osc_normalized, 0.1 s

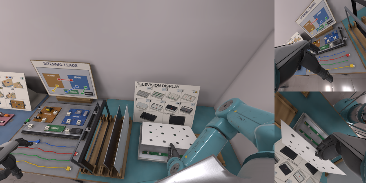R 233 -263 149, 85 -42 -33, -29 15 -95, 0, tips 15 39 124, 23 51 125, 7 51 125. L 375 347 246, 0 0 -100, -100 0 0, 96, tips 15 12 123, 21 -106 124, 4 -106 125. Base. Head -20 45. Camera 96 -28 750, 67 -24 -70, -35 -94 0

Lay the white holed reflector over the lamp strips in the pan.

[-0.010, 0.021, -0.056, 0.013, 0.021, 0.001, 1.00, 0.000, 0.000, 0.000, 0.000, 0.000, 0.000, 0.000, 0.000, 0.000, 0.000, 0.000, 0.000, 0.000, 0.000, 0.000, -1.00, 0.000, 0.000, 0.000, 0.000, 0.000, 0.000, 0.000, 0.000, 0.000, 0.000, 0.000, 0.000, 0.000, 0.000]
